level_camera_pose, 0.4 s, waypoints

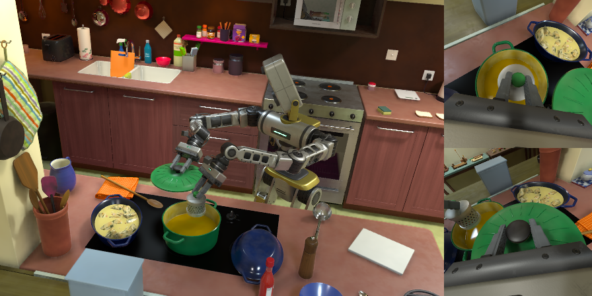R -141 921 1547, -45 47 -76, -86 0 51, 44. L -46 912 1352, -57 74 -36, -53 0 85, 25. Base. Camera 1131, 3 46 89, 100 -6 0
R465730637455547424414500551044 L489728588443574464447500585025 B500500500

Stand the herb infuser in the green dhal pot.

R465730637455547424414500551020 L489738588443574464447500585010
